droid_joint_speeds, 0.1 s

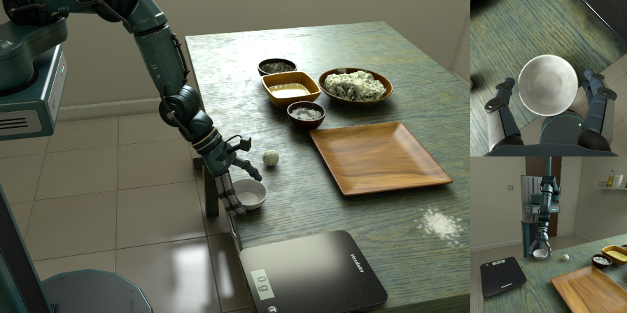R joints -57 97 68 93 -12 -20 96, 517 -174 27, 52 -35 -78, -55 -84 0, 101, tips 0 -58 122, 10 57 123, -10 57 123. Torso joints 792. Camera 358 -861 648, 15 79 -60, 98 -19 0

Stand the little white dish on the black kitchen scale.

[0.00, 0.00, 0.00, 0.00, 0.00, 0.00, 0.00, 0.16, 0.000, 0.065, 0.000, 0.000, -0.061, 0.000, 0.000, -0.061, 0.000, 0.000]
